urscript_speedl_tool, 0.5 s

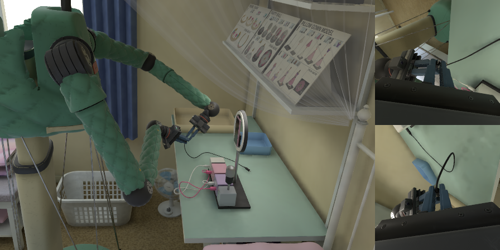R 34 834 1698, 81 47 36, -55 82 16, 11. L 50 827 1726, -60 67 -43, 79 57 -21, 11. Base. Camera 959, 2 40 92, 100 -5 0

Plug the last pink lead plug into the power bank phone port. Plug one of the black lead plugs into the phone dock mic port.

speedl(in_tool([0.000, 0.000, 0.000, 0.00, 0.00, 0.00]), a=5) # right
rq_move(255) # right
speedl(in_tool([-0.001, 0.000, -0.001, 0.00, 0.00, 0.00]), a=5) # left
rq_move(202) # left
set_base([0.000, 0.000, 0.000])
